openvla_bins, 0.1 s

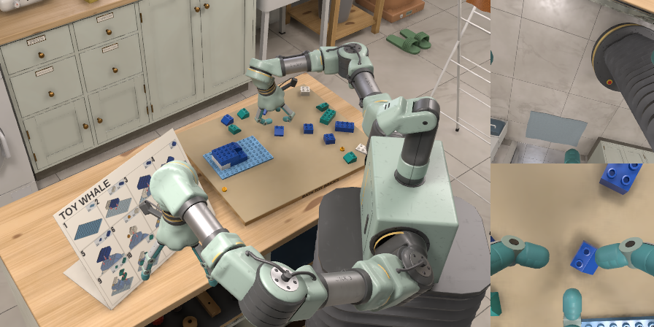R 111 -153 2060, 27 54 80, -5 83 -55, 44, tips 0 -30 133, 26 15 133, -26 15 132. L -134 211 1314, -1 73 68, 10 -68 73, 142, tips 0 82 147, 71 -41 147, -71 -41 147. Base. Camera 2253, 1 -73 -68

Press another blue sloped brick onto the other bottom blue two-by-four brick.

129 130 131 128 127 126 80 128 128 128 128 128 128 128 128 128 128 128 128 128 128 128 255 128 128 128 128 128 128 128 128 128 128 128 128
